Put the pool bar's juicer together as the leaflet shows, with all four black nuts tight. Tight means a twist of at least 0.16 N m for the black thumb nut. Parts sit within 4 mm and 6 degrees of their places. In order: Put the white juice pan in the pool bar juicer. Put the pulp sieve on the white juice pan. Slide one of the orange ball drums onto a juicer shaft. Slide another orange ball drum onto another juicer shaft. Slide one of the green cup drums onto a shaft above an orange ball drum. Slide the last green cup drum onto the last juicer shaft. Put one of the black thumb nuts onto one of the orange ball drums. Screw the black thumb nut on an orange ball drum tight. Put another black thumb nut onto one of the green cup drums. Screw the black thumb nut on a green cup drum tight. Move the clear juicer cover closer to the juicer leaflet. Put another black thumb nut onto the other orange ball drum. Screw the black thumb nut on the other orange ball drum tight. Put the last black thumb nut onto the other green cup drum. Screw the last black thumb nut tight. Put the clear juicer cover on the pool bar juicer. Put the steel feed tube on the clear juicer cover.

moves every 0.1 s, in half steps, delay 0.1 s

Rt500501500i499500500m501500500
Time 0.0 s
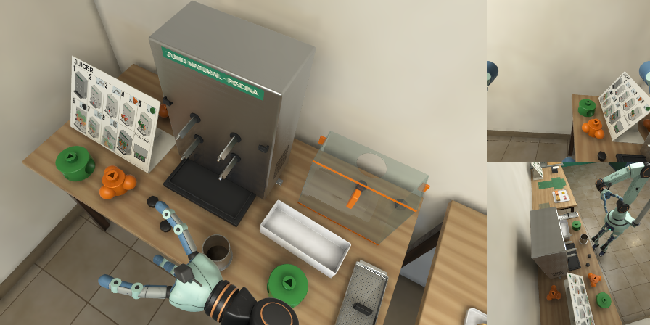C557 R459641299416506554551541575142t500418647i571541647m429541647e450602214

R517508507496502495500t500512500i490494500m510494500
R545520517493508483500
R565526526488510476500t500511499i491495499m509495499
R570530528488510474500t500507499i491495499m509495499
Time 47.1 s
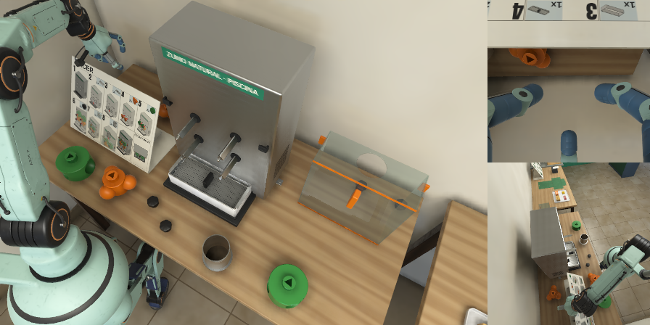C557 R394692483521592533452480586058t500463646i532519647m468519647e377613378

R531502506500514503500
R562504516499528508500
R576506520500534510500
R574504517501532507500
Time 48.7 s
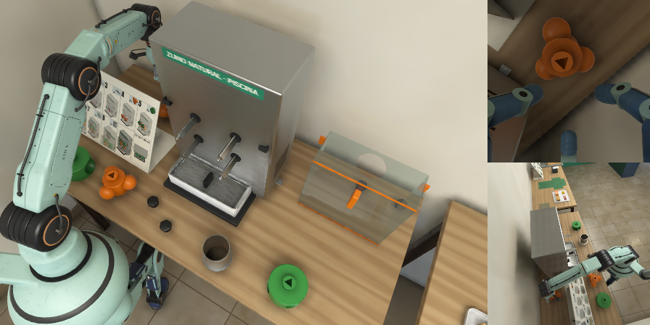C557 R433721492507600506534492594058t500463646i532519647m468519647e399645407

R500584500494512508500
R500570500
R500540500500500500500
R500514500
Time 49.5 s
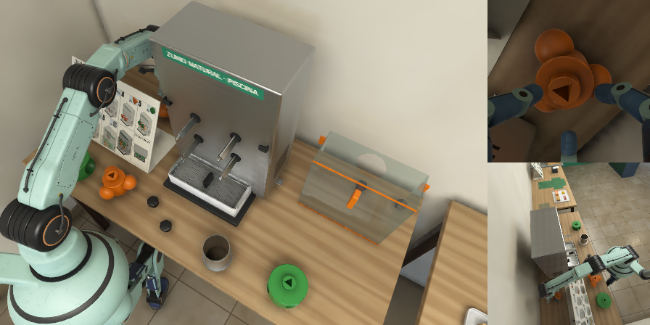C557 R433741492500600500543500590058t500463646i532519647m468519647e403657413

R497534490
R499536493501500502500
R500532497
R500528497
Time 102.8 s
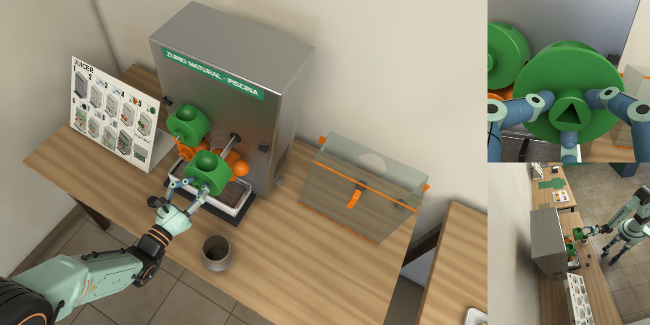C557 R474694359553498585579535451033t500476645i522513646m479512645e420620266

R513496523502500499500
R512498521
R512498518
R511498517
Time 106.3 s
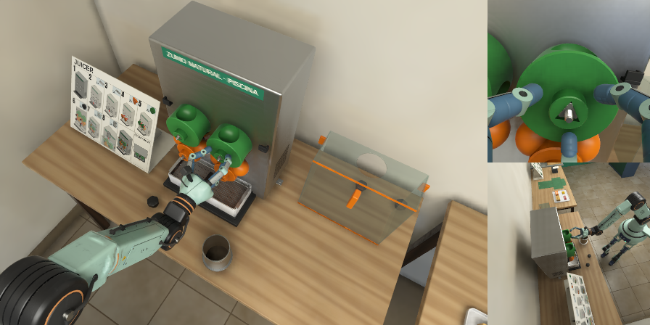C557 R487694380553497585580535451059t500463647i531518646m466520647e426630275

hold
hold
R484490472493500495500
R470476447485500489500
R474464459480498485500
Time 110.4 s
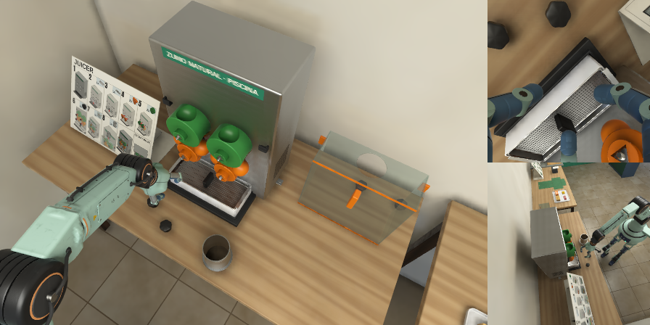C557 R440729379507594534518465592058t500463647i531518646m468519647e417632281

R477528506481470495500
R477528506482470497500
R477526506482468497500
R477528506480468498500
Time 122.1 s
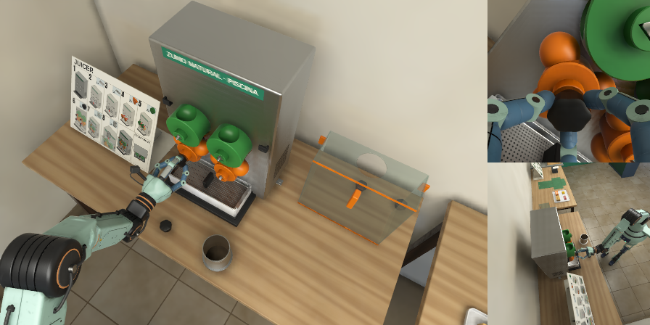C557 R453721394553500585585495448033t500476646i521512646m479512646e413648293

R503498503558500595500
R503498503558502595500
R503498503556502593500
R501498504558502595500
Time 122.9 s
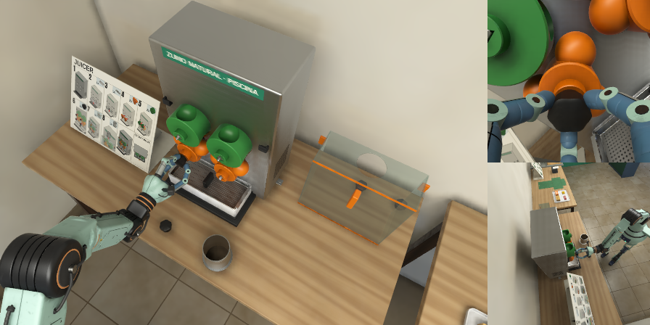C557 R453721394552500585506600496033t500476645i521513646m479512646e413648293

R501498504503500503500
hold
hold
R501498504499500498500t500520491i473486485m526484485
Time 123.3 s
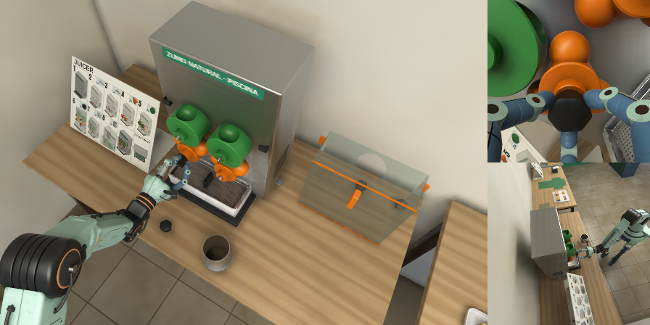C557 R453721394552500585499600501033t500476645i521513646m479513646e413648293

Rt500507497i490495496m509494496
R503498503497500497500t500499500i501500500m499500500
R503500503496500493500t500497500i502501500m498501500
R501500504488500479500t500495500i504502500m496502500
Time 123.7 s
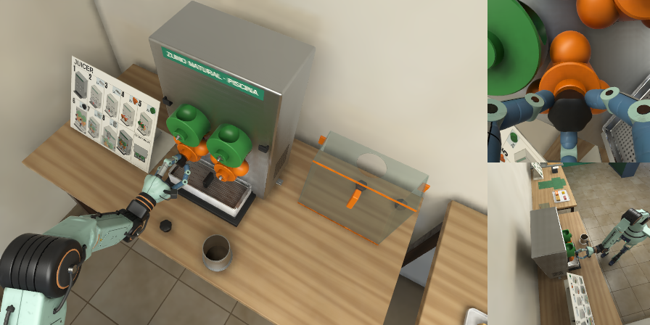C557 R453721394552500585501600499036t500475646i523514646m477513647e413648293

R501500504477500462500t500491501i507503500m493504500
R500498500462500438500t500493501
R499500498450500417500i504502500m496502500
R500500500445498408500m499501500
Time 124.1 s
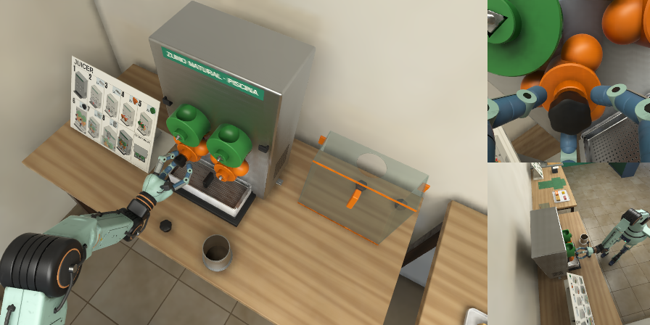C557 R453721394553500585544585472052t500466647i529517647m470517647e413648293

R500500500444498407500
R500500500444500407500
R500500500442500405500
R500500500443498409500
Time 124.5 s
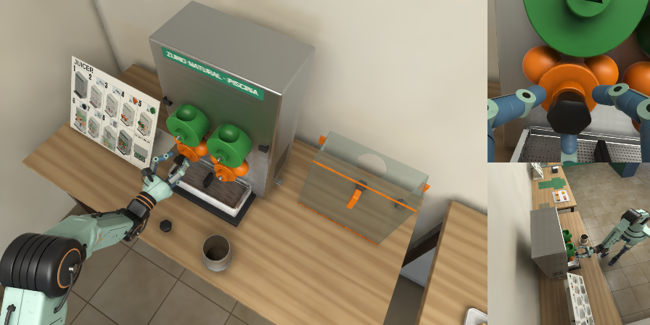C557 R453721394553500585582528449052t500466647i530517647m470517647e413648293

R500500500444498407500
R500500500445500408500
R500500500442500405500
R500500500442498405500
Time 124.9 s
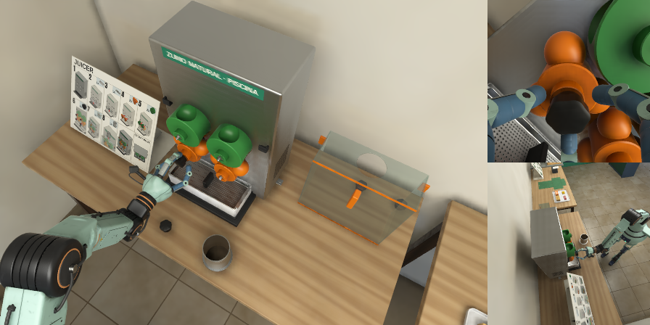C557 R453721394553500585567439458052t500466647i530517647m471517647e413648293

R500500500444498407500
R500500500444500407500
R500500500444500407500
R500500500442500408500
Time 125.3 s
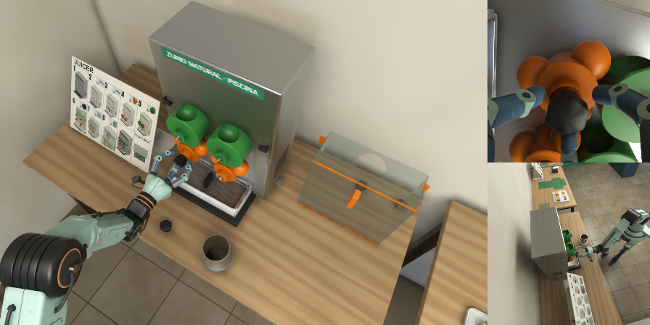C557 R453721394553500585515402490052t500466647i530517647m471517647e413648293

R500500500443500409500
R500500500444498407500
R500500500442498405500
R500500500444500407500
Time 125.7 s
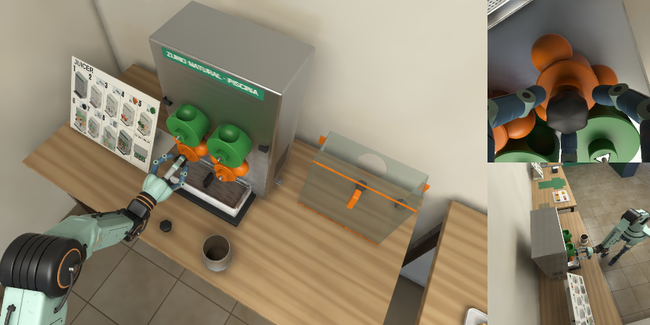C557 R453721394552500585448421532052t500466647i530517647m471517647e413648293

R500500500445500408500
R500500500444500407500
R500500500444500407500
R500500500444500407500
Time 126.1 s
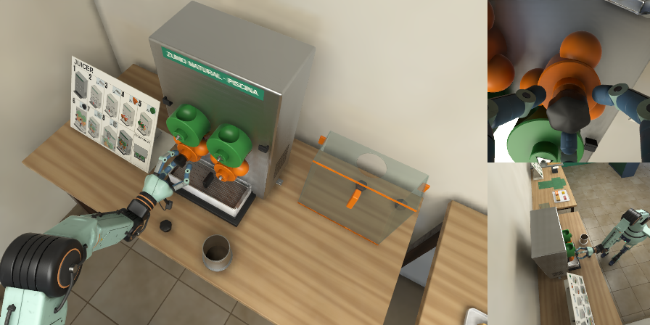C557 R453721394553500585415492552052t500466647i530517647m471517647e413648293

R500500500447500414500
R500500500467500447500
hold
hold
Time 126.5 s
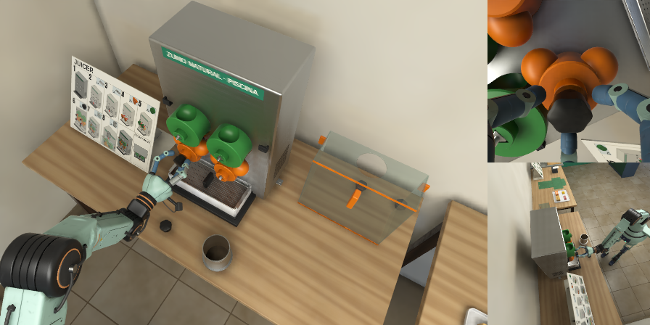C557 R453721394553500585426549546052t500466647i530517647m471517647e413648293

hold
Rt500512500i490494500m510494500
hold
Rt500505500i495497500m504497500
Rt500507497i491494496m509495496
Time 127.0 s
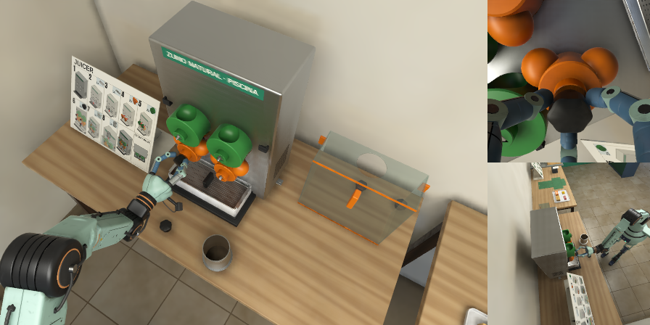C557 R453721394553500585426548546037t500474647i524514647m477513647e413648293

Rt500515492i480488489m519489489
Rt500524488i471483482m528484482
R499500498512500521500t500521490i474485485m525486486
R499500498534500557500t500521490i473484484m525485485
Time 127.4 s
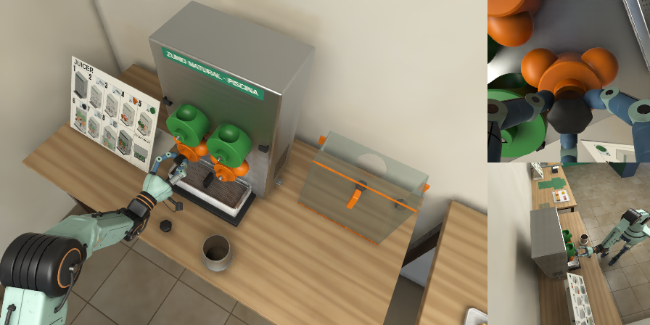C557 R453721395553500585425546547033t500476646i522513646m479512645e413648293

R499500498549500581500t500524488i470482481m528483482
R499500498555500589500t500525487i469482480m529482481
R497500497555500589500
R497500497555500592500
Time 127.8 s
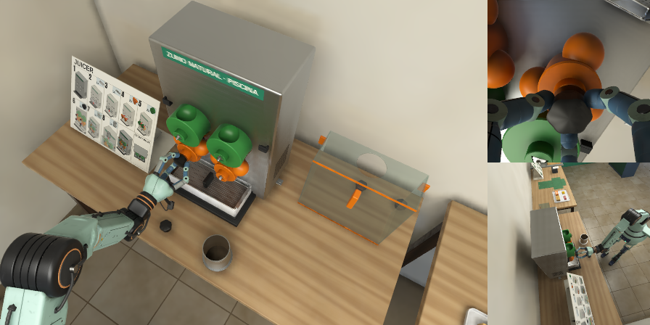C557 R453721395552500585417477551033t500476646i522513646m480512645e414648293

R496500498554502590500
R496498498555502592500
R496498498555500589500
R496498498555500589500
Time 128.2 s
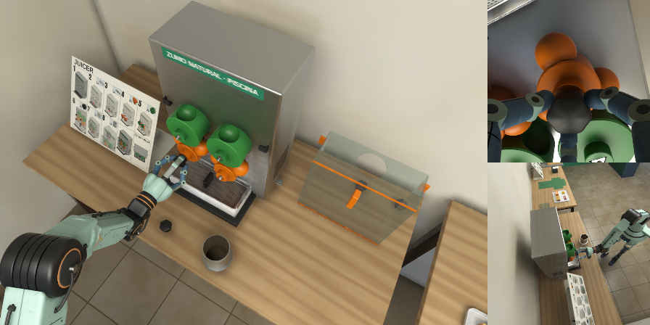C557 R453721395553501585457414527033t500475646i522512646m479512645e413648293

R496498498555500589500
R496498498555500589500
R496498498555502589500
R496498498554502590500
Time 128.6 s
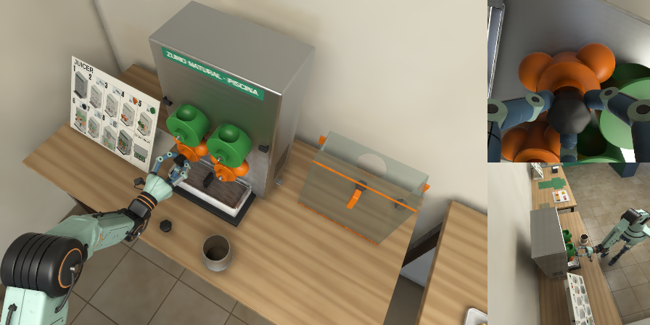C557 R453721395553500585532407481033t500476646i522513646m479512645e414648293

R496496498555500589500
R496496498557500591500
R497496497555502589500i471481480
R497496497555502592500
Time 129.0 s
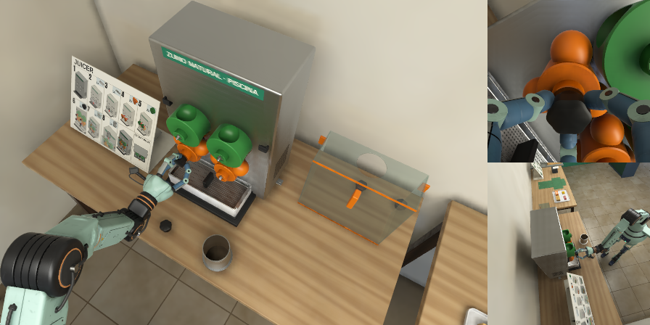C557 R453721395552500585575452454033t500476646i521513646m479512646e414648293

R497496497555500592500
R497496497557502591500
R497496497557502591500
R497496497557502591500
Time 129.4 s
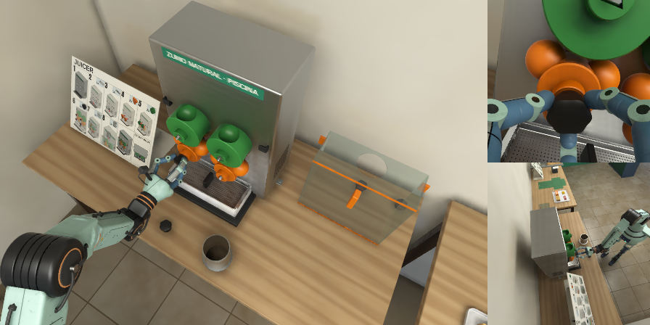C557 R453721395552500585578540452033t500476646i522513646m479512646e414648293

R497496497554502590500
R497496497555500592500
R497498497557500591500
R499498496556502593500
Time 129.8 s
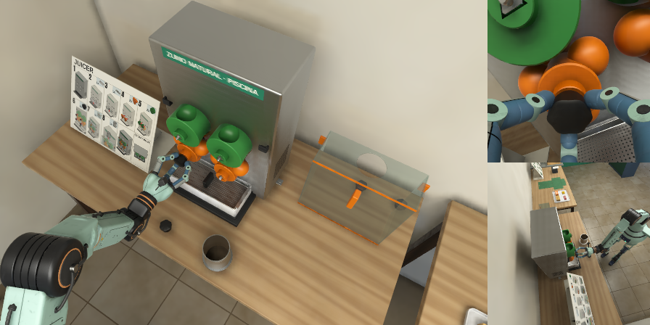C557 R453721395552500585529594482033t500476646i522513646m479512646e414648293

R497498497542502569500
R497498497521502535500
hold
hold
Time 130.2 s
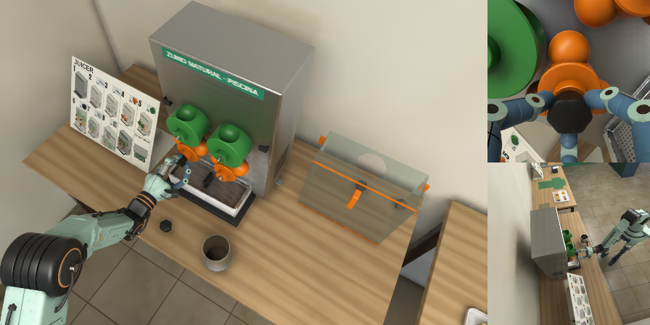C557 R453721395553500585498600501033t500476646i522513646m479512646e413648293

R499498496499500498500t500519491i477484486m523485487
R499498496497500497500t500507498i491494497m508495497
R497498497497500497500t500499500i501500500m499501500
R499498498496500493500t500497500i503501500m498502500
R499498498488500479500t500495500i504502500m496502500
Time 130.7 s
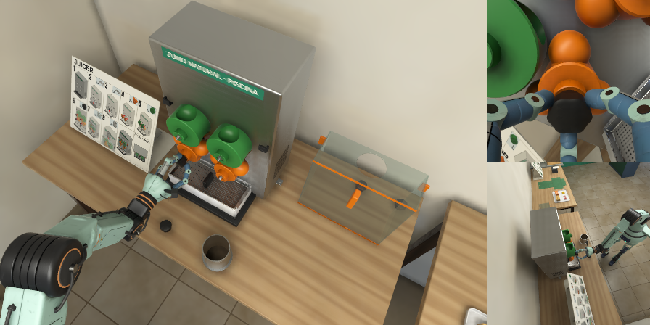C557 R453721395553501585499600500035t500475646i523514646m478513646e413648293

R499500498475500461500t500492500i506503500m494504500
R500500500461500437500m494503500
R500500500450498417500i503501500m496502500
R500500500445498408500
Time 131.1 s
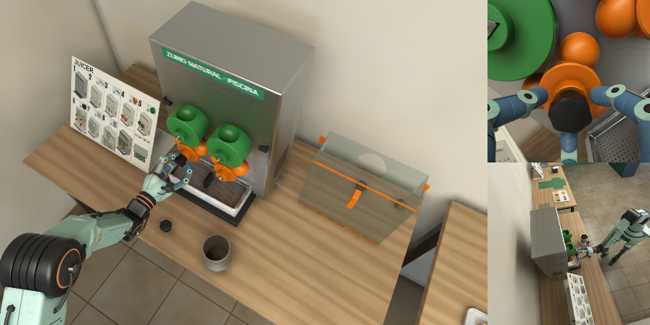C557 R453721394553501585529594482049t500467646i528517646m472516646e413648293

R502500499444498407500
R500500500445500408500
R500500500445500408500
R500500500445498408500
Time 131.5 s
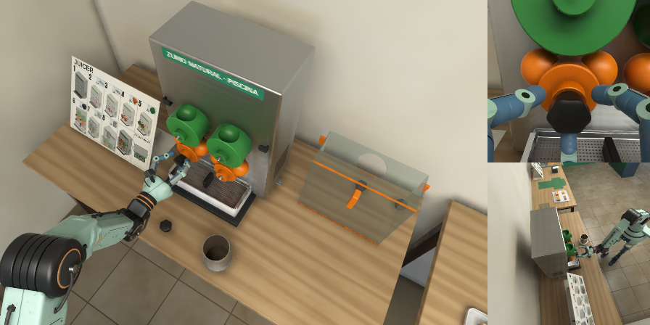C557 R453721394553500585579538451052t500466646i530517646m471517646e413648293

R500500500444498407500
R500500500444500407500
R500500500442500408500
R500500500442500408500
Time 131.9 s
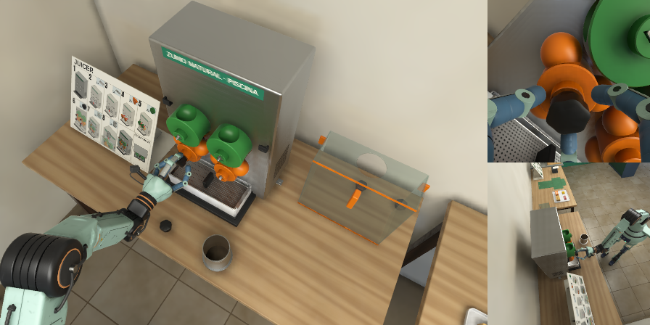C557 R453721394553500585577458452052t500466646i530517646m471517646e413648293

R500500500444498407500
R500500500444498407500
R500500500444500407500
R500500500444500407500
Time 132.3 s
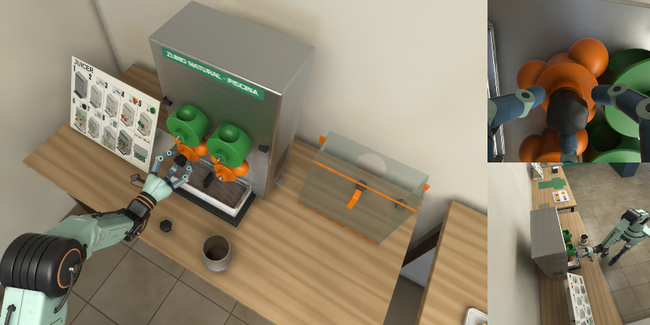C557 R453721394552500585516402490052t500466646i530517646m471517646e413648293

R500500500443500409500
R500500500443500409500
R500500500444498407500
R500500500444498407500
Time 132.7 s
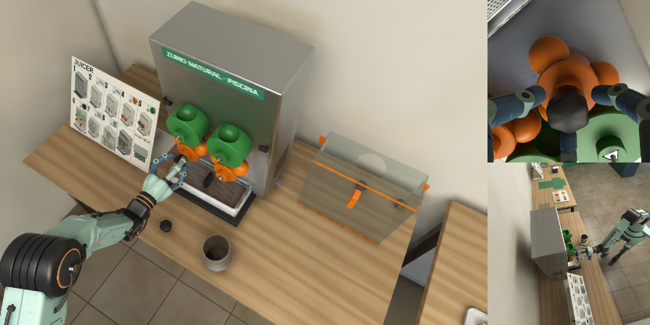C557 R453721394553500585449420532052t500466646i530517646m471517646e413648293

R500500500444500407500
R500500500444500407500
R500500500445500408500
R500500500443500409500
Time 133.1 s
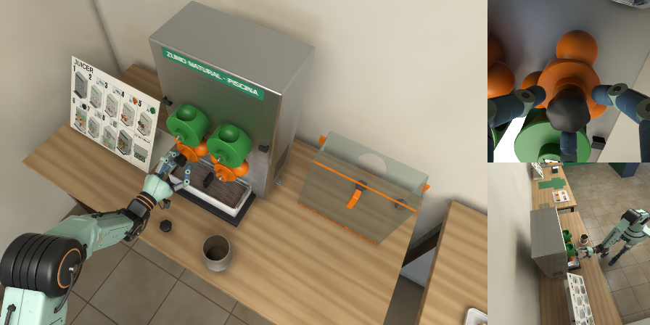C557 R453721394553500585416481552052t500466646i530517646m471517646e413648293

R500500500446500412500
R500500500468498446500
R500500500
R500500500499500498500
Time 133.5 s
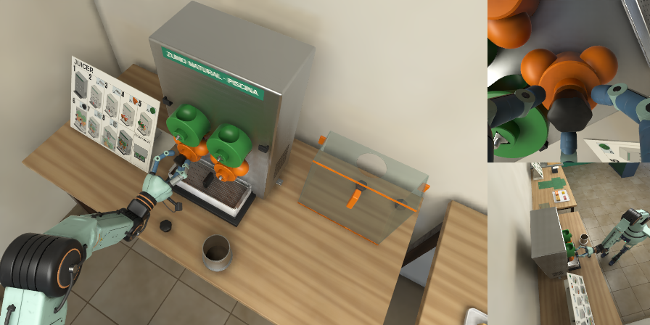C557 R453721394552500585425548546052t500466646i530517646m471517646e414648293

hold
Rt500505500i495497500m505497500
Rt500511500i490494500m510494500
Ri490495500
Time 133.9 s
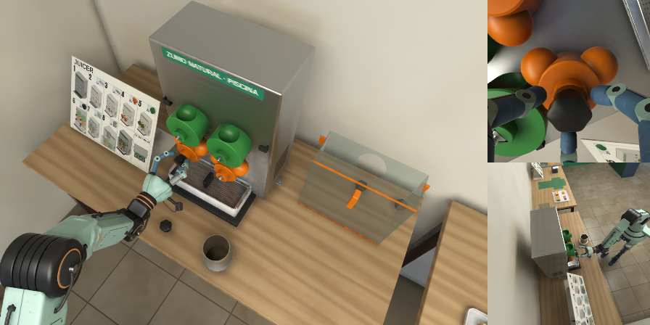C557 R453721394552500585425548546047t500468646i527516647m473516646e414648293

Rt500503500i495497499m505497499
Rt500510495i484491492m514492493
Rt500518491i475486485m523487486
R500500500502500506500t500517492i476486486m522488488
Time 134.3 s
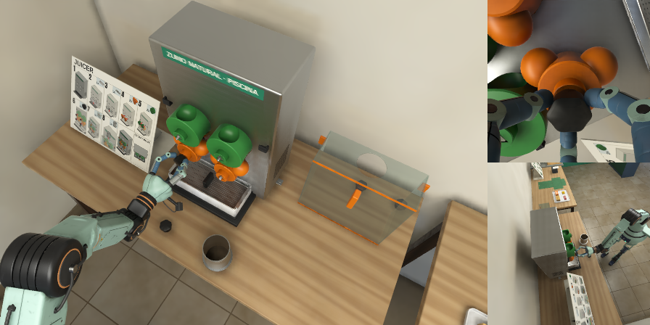C557 R453721395552500585425548546034t500475646i523513646m479512646e414648293

R499498498523500538500i477487487
R499498498544502572500m521489489
R499500498554502588500t500519491i474485484m523487486
R499500498555500589500t500521490i471484482m526485484
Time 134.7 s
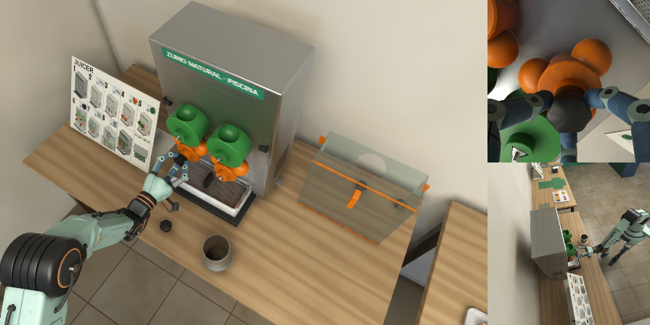C557 R453721395553500585415506553033t500475645i523512646m479512645e413648293

R499500498553500589500t500524488i468482479m529484481
R499500498554500590500
R499500498555502589500
R497500500555502589500
